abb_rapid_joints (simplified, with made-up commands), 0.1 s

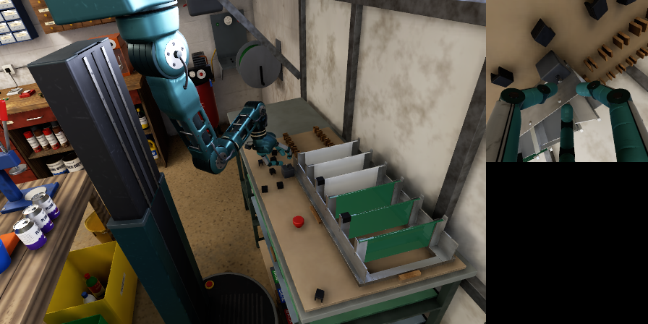R joints -57 7 99 -8 -112 24, 356 293 104, 59 20 -78, 63 49 60, 32, tips 0 -24 152, 21 12 152, -21 12 152. Torso joints 829. Base. Camera 307 -666 766, -10 82 -57, 99 3 -14
MoveAbsJ [-56.8,6.9,99.1,-7.8,-112.2,23.9], v10, fine, tool0;
g_MoveTo 31.8;
Set_thumb [0.0,-24.4,152.4];
Set_index [20.7,12.0,152.1];
Set_middle [-21.0,12.1,152.1];
Set_torso [828.9];
Set_base [0.0,0.0,0.0];

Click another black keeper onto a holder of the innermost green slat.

MoveAbsJ [-64.2,12.5,88.2,-15.7,-112.3,16.2], v500, fine, tool0;
Set_thumb [0.0,-24.6,152.4];
Set_index [21.1,11.9,152.2];
Set_middle [-21.1,11.6,152.2];
